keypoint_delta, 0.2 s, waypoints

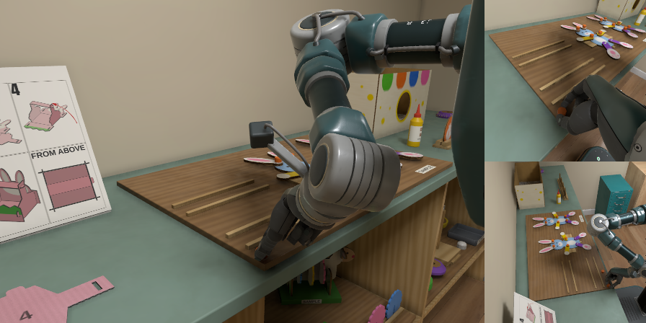R 35 284 497, -48 86 15, 28 0 96, 5, tips 15 32 124, 16 60 125, 7 44 68, -10 40 61, -21 40 55. Base. Camera 312, 0 30 95, 100 -1 0

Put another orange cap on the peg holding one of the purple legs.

R501491504504501506501501496t501506499i501494499m500500497r500500498l500500498 B500499500
